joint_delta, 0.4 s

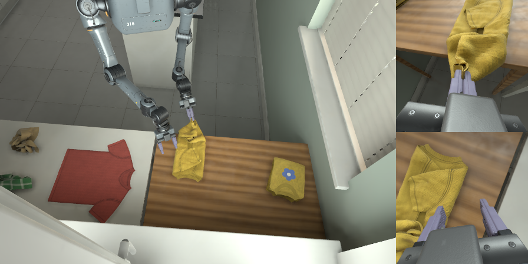R joints 28 -4 -30 68 -5 -71 25, 620 -5 883, 42 8 -91, 20 -98 0, 67. L joints -24 0 -19 106 26 -29 -29, 432 173 835, 78 8 -61, -16 -93 -32, 5. Torso joints 518. Base. Camera 1283 -83 2093, -51 18 -84, 26 96 5

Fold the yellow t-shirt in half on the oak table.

R500500501500499500500500 L519495482484489496488502 B500500533
